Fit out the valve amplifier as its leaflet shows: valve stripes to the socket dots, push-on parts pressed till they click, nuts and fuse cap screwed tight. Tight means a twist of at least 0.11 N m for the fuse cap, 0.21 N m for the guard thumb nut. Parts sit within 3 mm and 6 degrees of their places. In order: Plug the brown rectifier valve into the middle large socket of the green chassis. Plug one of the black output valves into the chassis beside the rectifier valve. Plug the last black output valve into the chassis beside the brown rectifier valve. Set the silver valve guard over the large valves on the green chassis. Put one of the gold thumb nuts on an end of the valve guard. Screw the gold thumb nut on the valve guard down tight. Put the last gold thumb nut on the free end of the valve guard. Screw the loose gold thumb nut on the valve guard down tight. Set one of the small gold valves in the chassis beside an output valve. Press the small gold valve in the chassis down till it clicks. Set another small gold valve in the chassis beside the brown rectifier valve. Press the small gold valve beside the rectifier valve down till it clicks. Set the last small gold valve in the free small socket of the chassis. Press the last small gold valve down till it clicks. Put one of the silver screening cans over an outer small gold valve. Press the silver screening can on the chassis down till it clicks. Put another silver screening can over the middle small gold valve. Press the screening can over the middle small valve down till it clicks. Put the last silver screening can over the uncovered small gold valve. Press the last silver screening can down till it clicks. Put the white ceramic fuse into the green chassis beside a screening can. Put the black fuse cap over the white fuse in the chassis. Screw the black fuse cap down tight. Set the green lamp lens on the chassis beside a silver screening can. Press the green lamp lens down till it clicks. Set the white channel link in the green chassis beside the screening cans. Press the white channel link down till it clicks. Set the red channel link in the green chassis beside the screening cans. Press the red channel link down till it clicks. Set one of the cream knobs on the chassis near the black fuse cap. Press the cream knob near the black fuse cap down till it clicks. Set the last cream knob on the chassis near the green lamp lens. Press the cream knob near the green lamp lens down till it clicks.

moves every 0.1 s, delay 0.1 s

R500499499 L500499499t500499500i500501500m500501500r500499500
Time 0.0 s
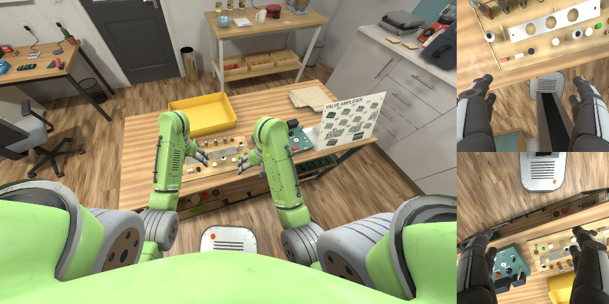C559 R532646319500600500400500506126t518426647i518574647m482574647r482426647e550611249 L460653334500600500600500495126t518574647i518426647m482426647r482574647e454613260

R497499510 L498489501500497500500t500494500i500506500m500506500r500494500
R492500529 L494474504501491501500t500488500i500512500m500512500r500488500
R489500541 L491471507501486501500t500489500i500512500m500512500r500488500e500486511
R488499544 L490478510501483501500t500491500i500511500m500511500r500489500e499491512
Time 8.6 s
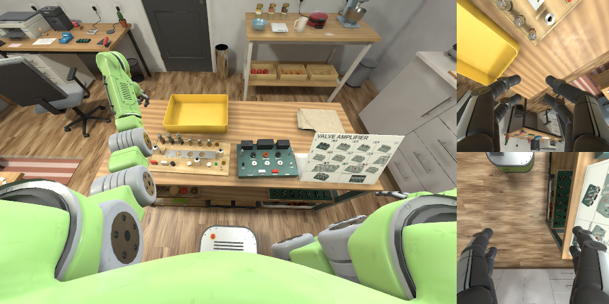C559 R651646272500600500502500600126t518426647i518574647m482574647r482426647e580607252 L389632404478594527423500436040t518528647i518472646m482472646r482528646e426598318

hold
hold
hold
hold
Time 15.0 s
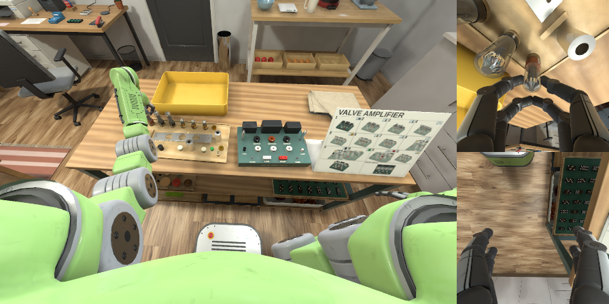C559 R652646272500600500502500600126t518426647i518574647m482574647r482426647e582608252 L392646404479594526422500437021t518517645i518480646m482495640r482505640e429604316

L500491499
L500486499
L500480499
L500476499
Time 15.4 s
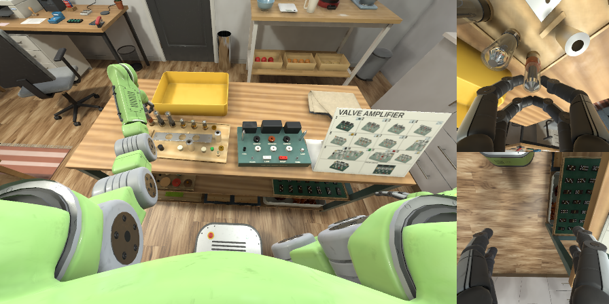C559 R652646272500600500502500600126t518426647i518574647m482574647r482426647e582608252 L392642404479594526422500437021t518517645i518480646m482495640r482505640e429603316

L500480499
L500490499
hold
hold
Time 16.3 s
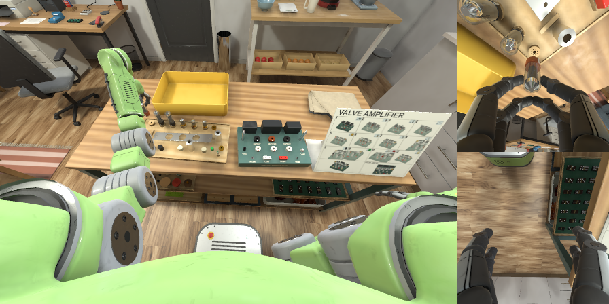C559 R652646272500600500502500600126t518426647i518574647m482574647r482426647e582608252 L394628403479594527422500437021t518517645i518480646m482495640r482505640e430597318

L536463491
L543468490499499500500
L547472489
L549476488499499500500
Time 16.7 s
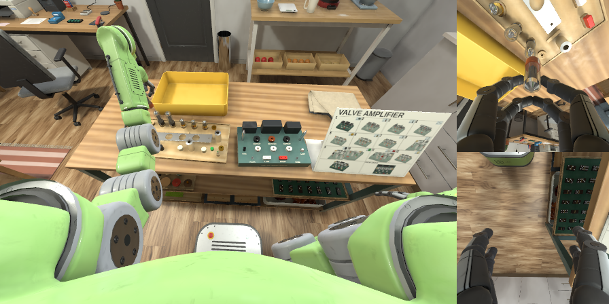C559 R652646272500600500502500600126t518426647i518574647m482574647r482426647e582608252 L408612400478594527423500437021t518517645i518480646m482495640r482505640e436593319

L551480488
L552483488
L552487487499499499500
L552489487
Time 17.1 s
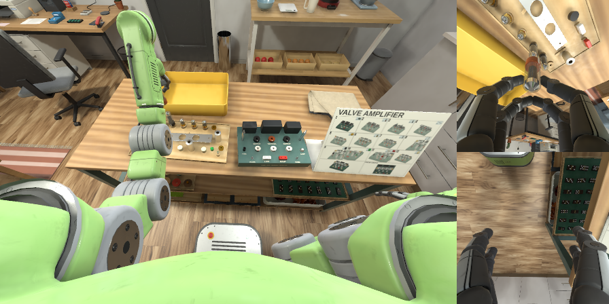C559 R652646272500600500502500600126t518426647i518574647m482574647r482426647e582608252 L429603395477594527423500436021t518517645i518480646m482495640r482505640e448590317

L553491487
L554492487499499500500
L554495487t500469484i500546471
L553496487499499499500
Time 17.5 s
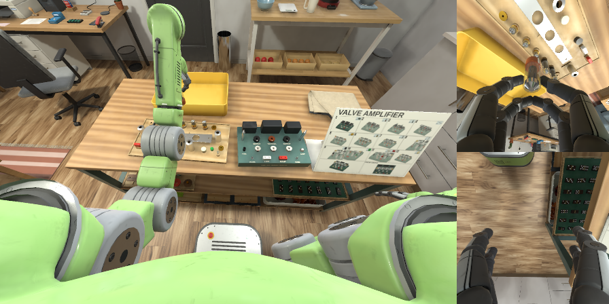C559 R652646272500600500502500600126t518426647i518574647m482574647r482426647e582608252 L452599390477594526424500435021t518517645i518480646m482495640r482505640e460586311

L552498487500499499500
L552499487
L552500487500499500500t500470484i500545473
L553500487
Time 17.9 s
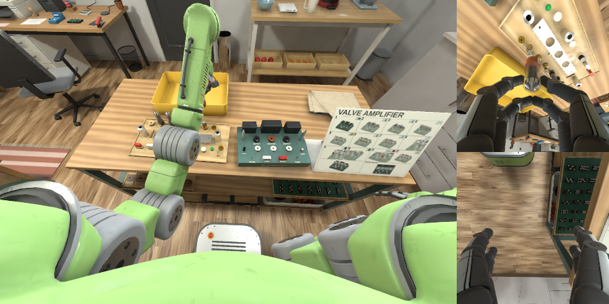C559 R652646272500600500502500600126t518426647i518574647m482574647r482426647e581608252 L476598384477594526425500434021t518517646i518480646m482495640r482505640e470582307

L552503487499499499500i500544473m500526483r500474483
L552504487
L552506487
L552507487
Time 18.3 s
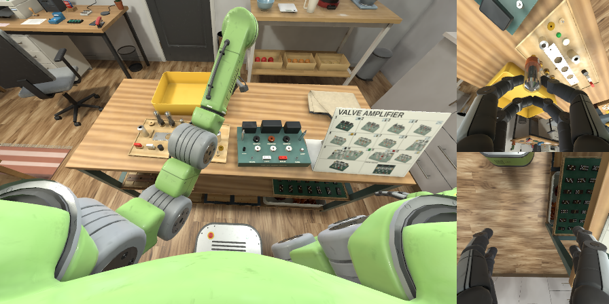C559 R652646272500600500502500600126t518426647i518574647m482574647r482426647e581608252 L499600379476594524426499433021t518517646i518480646m482495641r482505641e482578304

L551508487501499499500
L551510487
L550513487
L549516488500500499500
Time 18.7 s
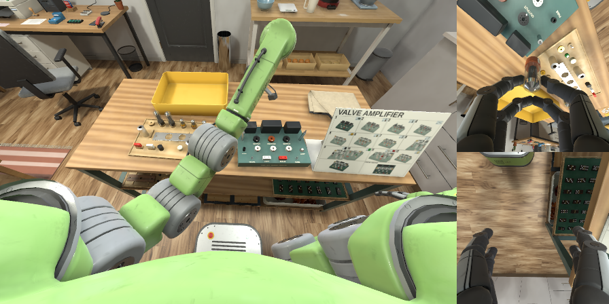C559 R652646272500600500502500600126t518426647i518574647m482574647r482426647e581608252 L522604373476594525427499432021t518517646i518480646m482495641r482505641e494579303

L548520488500499499500
L546523488
L539526490
L532530492501500499500
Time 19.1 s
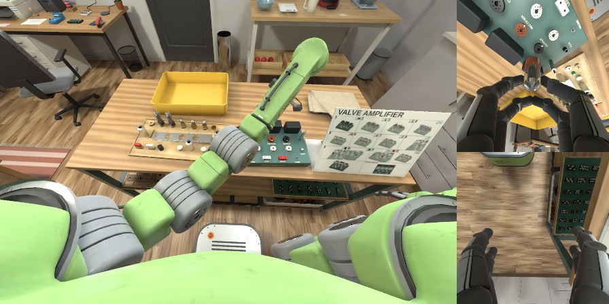C559 R651646272500600500502500600126t518426647i518574647m482574647r482426647e581608252 L543613368475594524428498431021t518517646i518480646m482495641r482505641e507582303

L521534494
L512533495
L504521498
L500507499
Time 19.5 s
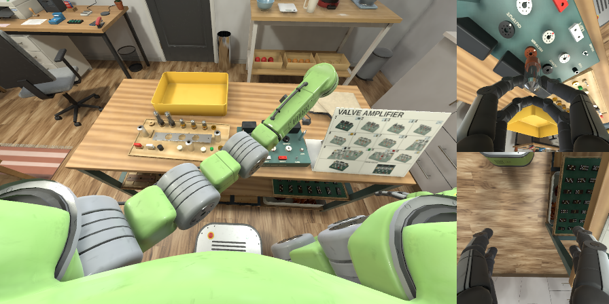C559 R651646272500600500502500600126t518426647i518574647m482574647r482426647e580608252 L554627365475594524428499431021t518517646i518480646m482495641r482505641e512586301

hold
hold
hold
hold
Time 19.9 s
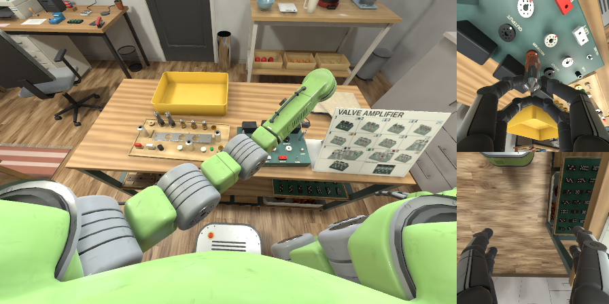C559 R651646272500600500502500600126t518426647i518574647m482574647r482426647e581608252 L554629365476594524428499431021t518517646i518480646m482495641r482505641e512587301

L497499499
hold
L497498499
hold
hold
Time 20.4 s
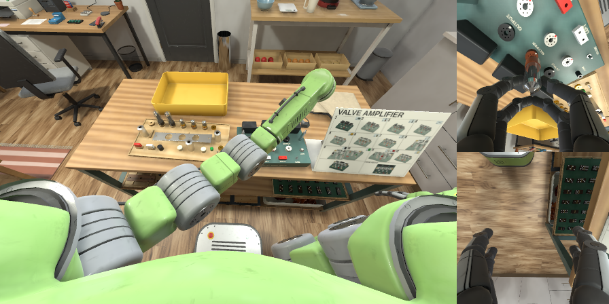C559 R651646272500600500502500600126t518426647i518574647m482574647r482426647e581608252 L554629365476594524428499431021t518517646i518480646m482495641r482505641e512588301

L499506500501500499500
L499512501502499499500
L499511500
L499507499
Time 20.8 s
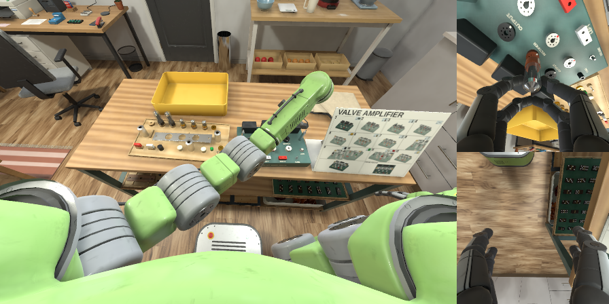C559 R651646272500600500502500600126t518426647i518574647m482574647r482426647e581608252 L554631366477594525428501431021t518517646i518480646m482495641r482505641e511590301

L499506498
L498507498
L498509499
L499510499
